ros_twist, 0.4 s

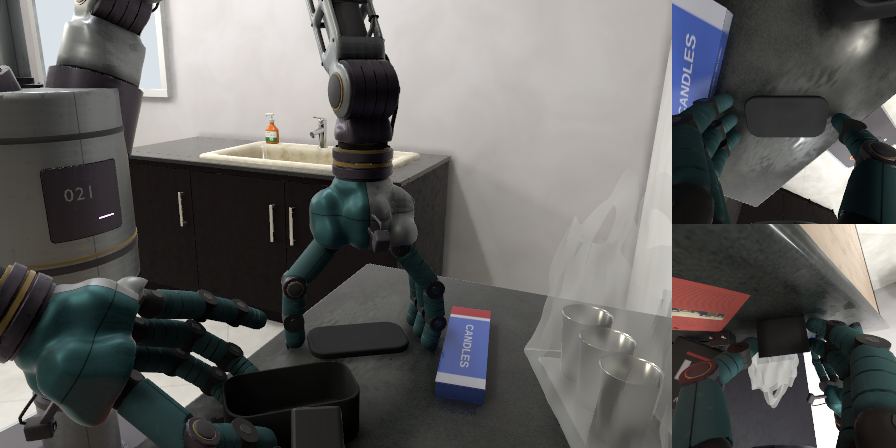R 761 -177 869, 46 68 -57, -78 62 11, 80, tips 0 -57 232, 37 49 234, 0 52 235, -37 124 232. L 745 82 847, 0 0 -100, -71 -71 0, 168, tips 0 100 232, 37 -97 235, 0 -97 235, -37 -97 235. Camera 1138 -534 1228, -56 78 -29, 81 58 0

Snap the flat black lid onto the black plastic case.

right_twist: {linear: {x: 0.000, y: 0.000, z: 0.000}, angular: {x: 0.00, y: 0.00, z: 0.00}}
right_gripper: {position: 0.066}
right_thumb: {thumb_x: 0.000, thumb_y: 0.000, thumb_z: 0.000}
right_index: {index_x: 0.000, index_y: 0.000, index_z: 0.000}
right_middle: {middle_x: 0.000, middle_y: 0.000, middle_z: 0.000}
right_ring: {ring_x: 0.000, ring_y: 0.000, ring_z: 0.000}
left_twist: {linear: {x: 0.000, y: 0.000, z: 0.000}, angular: {x: 0.00, y: 0.00, z: 0.00}}
left_gripper: {position: 0.143}
left_thumb: {thumb_x: 0.000, thumb_y: -0.031, thumb_z: 0.001}
left_index: {index_x: 0.000, index_y: 0.032, index_z: 0.000}
left_middle: {middle_x: 0.000, middle_y: 0.034, middle_z: 0.000}
left_ring: {ring_x: 0.000, ring_y: 0.034, ring_z: 0.000}
